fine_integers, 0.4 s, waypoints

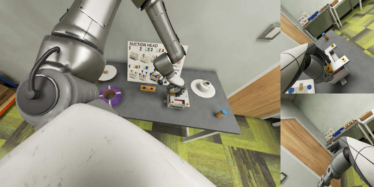R 378 -478 326, 94 30 -17, 31 -95 6, 104, tips 9 -10 133, 25 112 135, 7 113 135, -11 113 131. L 501 81 116, -1 -1 -100, -44 90 -1, 32, tips 15 -27 134, 26 -75 136, 7 -75 135, -11 -43 71. Base. Head 38 57. Camera 110 42 620, 43 34 -84, 62 -79 0
37827,-47830,32589,-22540,-4253,-19118,10370,876,-997,13307,2490,11225,13492,653,11269,13534,-1139,11308,13134,50074,8123,11620,7003,-30552,106,3228,1460,-2667,13449,2593,-7520,13579,703,-7509,13542,-1082,-4319,7065,0,0,0,6641,9868

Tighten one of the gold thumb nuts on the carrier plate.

37797,-47835,32598,-22538,-4266,-19133,10370,877,-993,13309,2491,11221,13493,655,11266,13535,-1140,11305,13136,50001,8084,11684,14091,-28039,24,3188,1427,-2704,13447,2595,-7508,13581,698,-7580,13575,-1080,-4305,7164,1,0,-4,6623,9869
